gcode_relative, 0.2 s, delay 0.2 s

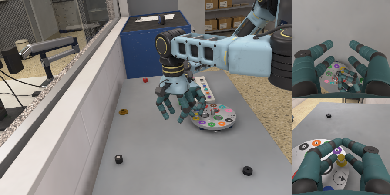R 422 10 65, -12 91 -39, 99 13 0, 0, tips 19 -5 131, 19 8 130, -19 15 131, -19 -16 131. L 506 153 145, 0 1 -100, 84 -54 0, 30, tips 18 23 131, 19 -23 131, -19 -22 131, -19 23 131. Base. Camera 540 767 531, 7 -88 -46, -99 -2 -11

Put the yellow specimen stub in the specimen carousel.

T1 G91 G1 X0.5 Y-0.5 Z-2.5
T2 G91 G1 X0.0 Y0.0 Z0.0 A0.0 B0.0 C0.0 S29.6
